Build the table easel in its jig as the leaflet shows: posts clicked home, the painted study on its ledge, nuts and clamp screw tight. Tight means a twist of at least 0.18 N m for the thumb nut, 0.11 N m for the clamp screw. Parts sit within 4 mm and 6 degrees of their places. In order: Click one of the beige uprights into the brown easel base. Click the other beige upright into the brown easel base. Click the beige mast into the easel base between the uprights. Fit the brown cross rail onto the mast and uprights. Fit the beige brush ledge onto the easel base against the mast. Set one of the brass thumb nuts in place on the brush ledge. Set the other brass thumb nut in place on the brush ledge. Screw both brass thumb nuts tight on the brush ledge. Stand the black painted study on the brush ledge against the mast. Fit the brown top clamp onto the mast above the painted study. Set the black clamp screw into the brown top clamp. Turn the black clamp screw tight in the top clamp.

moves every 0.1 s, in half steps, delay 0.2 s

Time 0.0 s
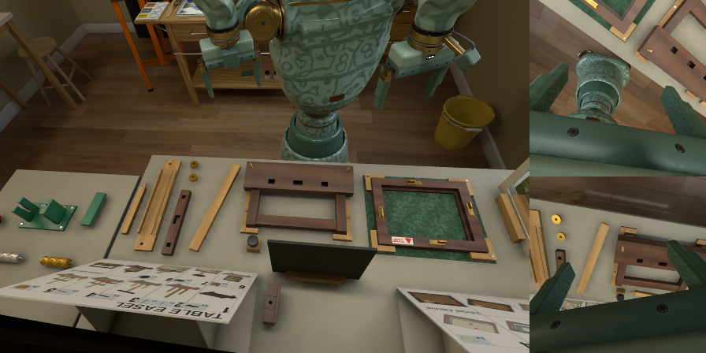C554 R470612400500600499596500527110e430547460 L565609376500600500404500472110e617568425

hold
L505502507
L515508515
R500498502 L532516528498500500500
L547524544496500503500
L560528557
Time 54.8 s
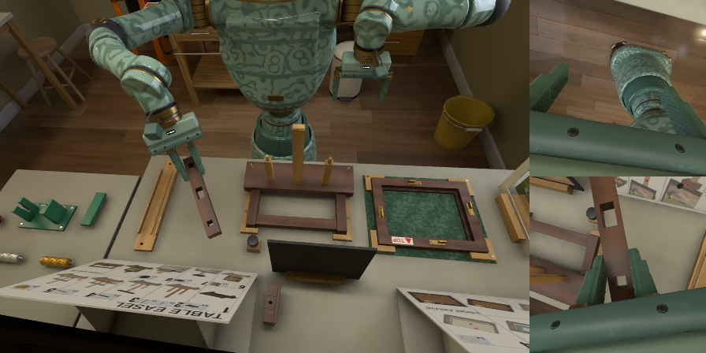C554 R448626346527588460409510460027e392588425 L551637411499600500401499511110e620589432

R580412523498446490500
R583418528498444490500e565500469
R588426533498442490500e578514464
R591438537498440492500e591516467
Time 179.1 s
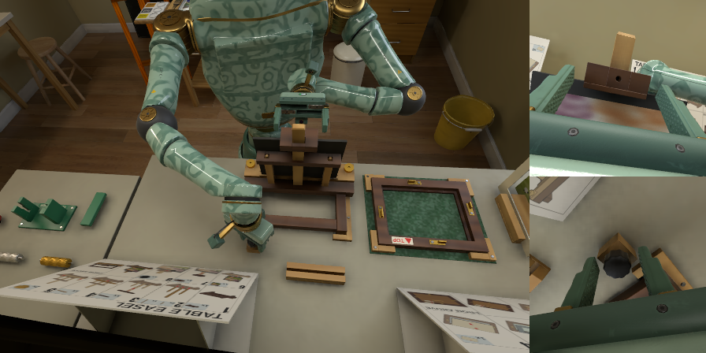C554 R475675323499600500420500560047e424615374 L508617366489477403401500511097e586639412

R500498502500500500464
hold
hold
hold
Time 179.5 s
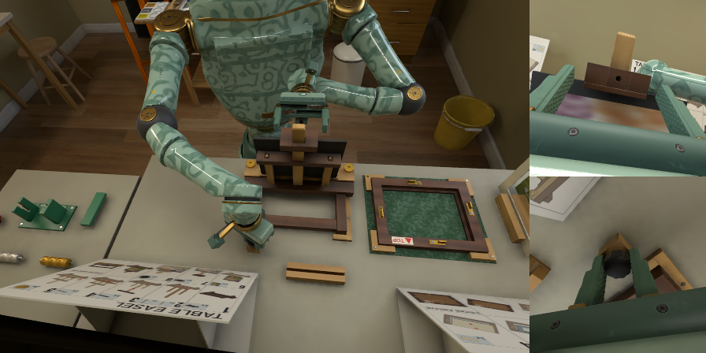C554 R475675323499600500420500560028e424615374 L509617366489477403401500511097e586639412

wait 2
R500492500
R500480500
R498460502496498501500
R495442503493496504500
R485430509485490507500
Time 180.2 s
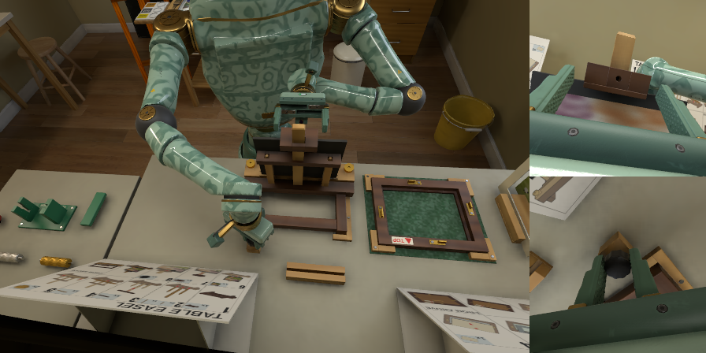C554 R475673323499600500420500560028e424615374 L509617366489477403401500511097e586639412

R476420515478484511500e453448499
R468414523471478516500
R461410528467476517500
R454412534465476517500
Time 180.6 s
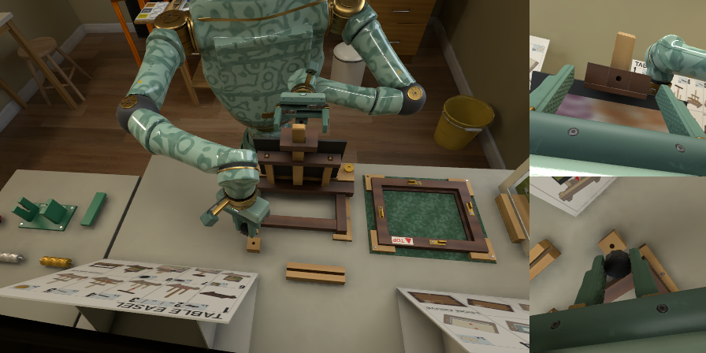C554 R471658325494599486415502552028e417607374 L509617366489477403401500511097e586639412

R450414536467478519500
R447414541467478519500
R447416543467478519500
R448418545467480519500
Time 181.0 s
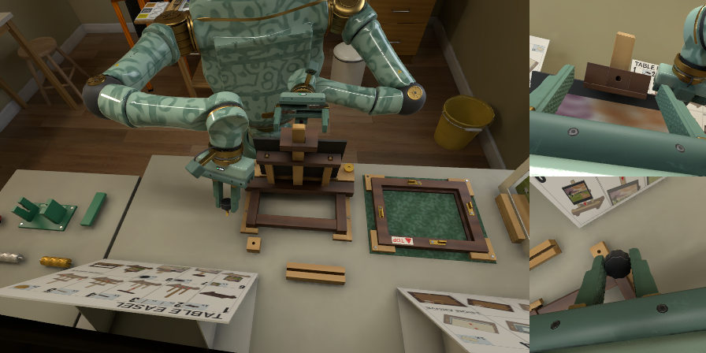C554 R462640332486591461407502537028e403595377 L508617366489477403401500511097e586639412

R451424542471482518500
R464442534478486515500
R476464521485492509500
R487482509493496505500
